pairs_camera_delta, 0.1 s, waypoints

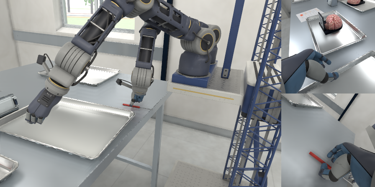R -37 51 979, -33 83 45, 31 -35 88, 11, tips 14 23 91, 15 56 91, 5 37 63, -8 34 56. L -313 67 624, -45 51 74, 35 -66 67, 16, tips 13 -19 105, 13 -60 105, 5 -37 62, -9 -34 56. Camera 436, 4 -92 -38

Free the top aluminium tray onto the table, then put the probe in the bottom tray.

R: position x=+0 y=+10 z=+4 rotation rx=-0.1 ry=-0.1 rz=-0.1 grip=+1 thumb thumb_x=+0 thumb_y=+0 thumb_z=+0 index index_x=-1 index_y=+0 index_z=+1 middle middle_x=+0 middle_y=+0 middle_z=+0 ring ring_x=+0 ring_y=+0 ring_z=+0 | L: position x=+0 y=+0 z=-1 rotation rx=-0.2 ry=-0.5 rz=+0.4 grip=-1 thumb thumb_x=+0 thumb_y=+0 thumb_z=+0 index index_x=+0 index_y=+1 index_z=+0 middle middle_x=+0 middle_y=+0 middle_z=+0 ring ring_x=+0 ring_y=+0 ring_z=+0
